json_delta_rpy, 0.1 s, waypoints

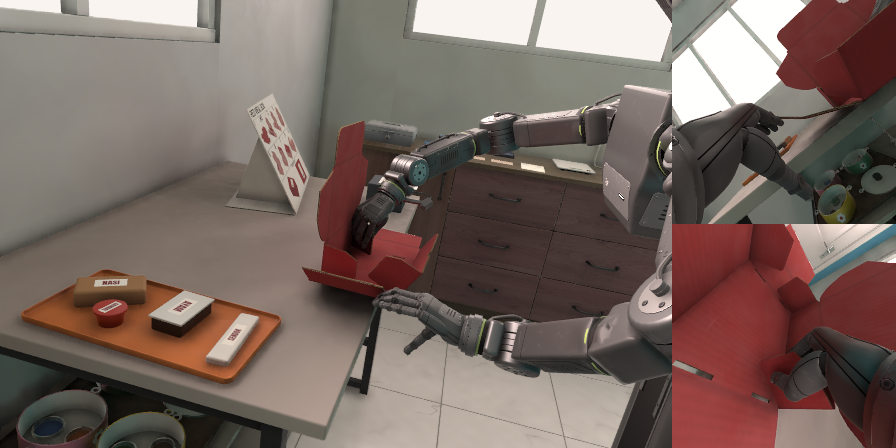R 582 -69 830, 28 2 -96, 29 95 10, 0, tips 16 30 101, 18 40 105, 3 36 104, -9 33 100, -21 39 92. L 457 245 823, 78 -12 -62, -61 9 -79, 81, tips 12 11 103, 17 -88 104, 3 -89 106, -11 -90 102, -24 -88 86. Base. Camera 407 1018 1261, 21 -92 -34, -96 -26 12

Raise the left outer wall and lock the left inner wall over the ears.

{"right": {"position": {"x": -1.2, "y": 0.7, "z": -1.6}, "rotation": {"roll": 0.1, "pitch": 0.0, "yaw": 0.2}, "thumb": {"thumb_x": 3.1, "thumb_y": 33.5, "thumb_z": -21.5}, "index": {"index_x": -3.3, "index_y": -23.6, "index_z": -14.0}, "middle": {"middle_x": 2.3, "middle_y": -10.2, "middle_z": -6.8}, "ring": {"ring_x": 0.4, "ring_y": -1.3, "ring_z": -0.8}, "little": {"little_x": -1.8, "little_y": 1.5, "little_z": 0.2}}, "left": {"position": {"x": 0.8, "y": -41.2, "z": 60.0}, "rotation": {"roll": 0.3, "pitch": 2.7, "yaw": -2.5}, "thumb": {"thumb_x": 0.4, "thumb_y": -0.2, "thumb_z": 0.2}, "index": {"index_x": 0.4, "index_y": -0.9, "index_z": -0.3}, "middle": {"middle_x": 0.8, "middle_y": -0.4, "middle_z": -0.6}, "ring": {"ring_x": 0.1, "ring_y": -0.3, "ring_z": 0.8}, "little": {"little_x": 0.0, "little_y": -0.1, "little_z": 0.0}}, "base": {"forward": 0.1, "left": 0.9, "turn_left": 0.0}}
